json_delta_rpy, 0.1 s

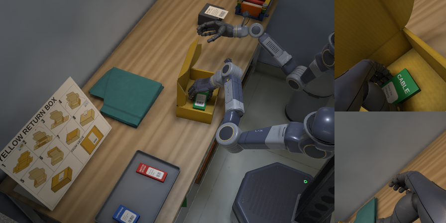R 646 -272 991, 57 80 -18, 81 -58 0, 75, tips 15 2 125, 21 92 126, 4 91 125, -12 92 122, -27 90 109. L 563 -58 819, 3 1 -100, -99 -16 -3, 52, tips 16 -9 125, 21 -77 126, 4 -76 125, -12 -76 121, -28 -90 109. Base. Camera 250 909 2008, 28 -54 -79, -90 -44 -1

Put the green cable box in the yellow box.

{"left": {"grip": 0.39, "thumb": {"thumb_x": 0.0, "thumb_y": 5.9, "thumb_z": 0.6}, "index": {"index_x": 0.1, "index_y": -3.4, "index_z": 0.6}, "middle": {"middle_x": -0.1, "middle_y": -2.4, "middle_z": 1.0}}}
